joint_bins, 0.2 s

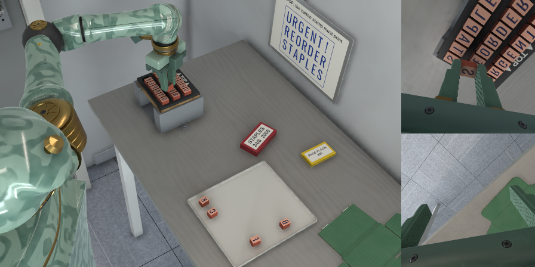R joints 121 49 -100 107 -111 113 -159, 467 -228 262, 0 0 -100, 0 100 0, 110. L joints 108 113 -98 100 123 -109 -15, 259 629 143, 1 -1 -100, 60 80 -1, 21. Torso joints 292. Base. Camera 365 -373 1066, -1 66 -75, 100 2 0

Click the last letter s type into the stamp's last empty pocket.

128 128 128 129 128 128 128 255 142 142 125 107 125 118 65 0 128 128 128 128
